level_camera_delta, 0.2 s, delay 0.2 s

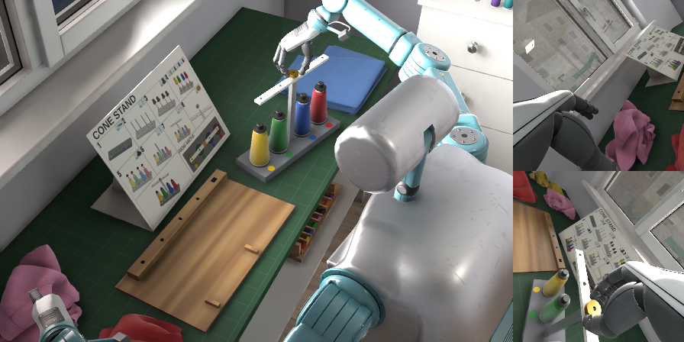R 101 1043 1480, -1 100 -1, -99 -1 -12, 24, tips 15 27 124, 24 66 125, 6 66 125. L -348 1037 690, -19 93 31, 53 36 -77, 96, tips 15 12 123, 21 -106 124, 4 -106 125. Base. Camera 2034, 0 69 73, 100 0 0

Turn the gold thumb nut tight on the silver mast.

R499501500500516500481t501514496i499493498m500493497 L500500500
